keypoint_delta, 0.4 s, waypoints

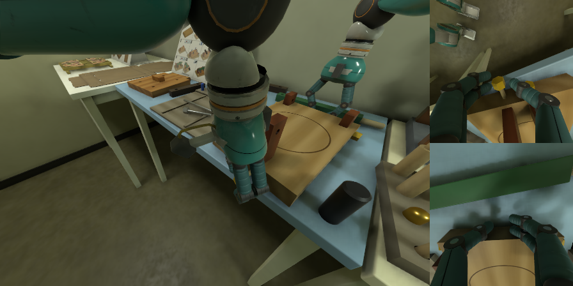R 327 211 405, -7 100 -5, 61 0 -79, 27, tips 0 -22 145, 12 21 147, -12 22 147. L 43 216 162, 12 99 10, -30 -6 95, 30, tips 0 22 145, 12 -25 146, -12 -25 146. Base. Head 0 40. Camera 243, 0 64 77, 100 0 0

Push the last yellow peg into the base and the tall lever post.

R500501500495499503501499496t500500500i500499500m500499501 L481499490490503491496501503t500500501i500504501m500503500 B500500500 E504498
